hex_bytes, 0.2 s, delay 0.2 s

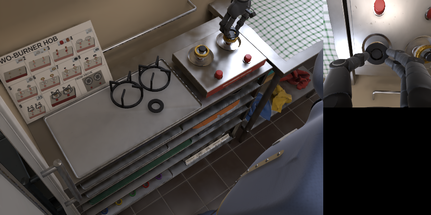R 377 1071 1104, 0 100 0, -83 0 -56, 44, tips 0 -33 177, 15 34 178, -15 34 178. Base. Camera 1229, 4 85 53, 100 -4 0

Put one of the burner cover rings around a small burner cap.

7FE80481C800800800CDB800800800800800800800800800800800800
